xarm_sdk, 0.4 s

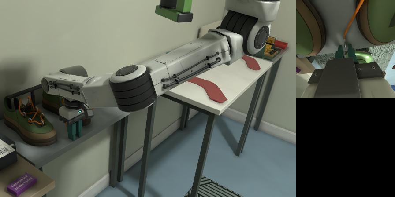R 648 378 13, 0 0 -100, 35 -94 0, 18. Camera -203 718 664, 70 -54 -47, -56 -82 10
arm.set_servo_cartesian([648.3, 377.6, 13.0, -180.0, 0.1, 20.7])
arm.set_gripper_position(159)

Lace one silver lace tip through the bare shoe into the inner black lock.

arm.set_servo_cartesian([672.8, 386.8, 15.4, -180.0, 0.1, 20.6])
